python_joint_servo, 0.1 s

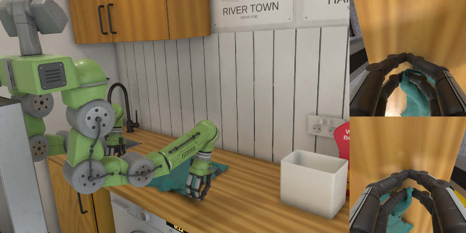R joints 12 -15 78 43 108 165 -86, 448 -262 944, -20 9 -98, -98 0 20, 0, tips 18 -4 147, 18 6 148, -18 11 148, -18 -6 148. L joints 12 -14 79 41 77 -164 -116, 450 262 945, -21 -9 -97, 98 -1 -21, 0, tips 18 3 147, 18 -6 149, -18 -7 149, -18 6 146. Torso joints 761. Base. Camera -373 -984 1567, 69 68 -27, 69 -72 -8
right.servo_j([0.204, -0.265, 1.369, 0.744, 1.878, 2.879, -1.493])
right.gripper.move(0.000)
right.move_thumb(0.018, -0.004, 0.147)
right.move_index(0.018, 0.006, 0.148)
right.move_middle(-0.018, 0.011, 0.148)
right.move_ring(-0.018, -0.006, 0.148)
left.servo_j([0.201, -0.253, 1.375, 0.720, 1.346, -2.863, -2.029])
left.gripper.move(0.000)
left.move_thumb(0.018, 0.003, 0.147)
left.move_index(0.018, -0.006, 0.149)
left.move_middle(-0.018, -0.007, 0.149)
left.move_ring(-0.018, 0.006, 0.146)
torso.move(0.761)
base.move(0.000, 0.000, 0.000)

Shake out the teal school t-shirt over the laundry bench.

right.servo_j([0.206, -0.268, 1.379, 0.737, 1.876, 2.881, -1.496])
right.move_thumb(0.018, 0.023, 0.130)
right.move_index(0.018, -0.033, 0.121)
right.move_middle(-0.018, -0.027, 0.123)
right.move_ring(-0.018, 0.033, 0.121)
left.servo_j([0.202, -0.259, 1.380, 0.724, 1.347, -2.864, -2.030])
left.move_thumb(0.018, -0.024, 0.131)
left.move_index(0.018, 0.034, 0.121)
left.move_middle(-0.018, 0.032, 0.121)
left.move_ring(-0.018, -0.028, 0.123)
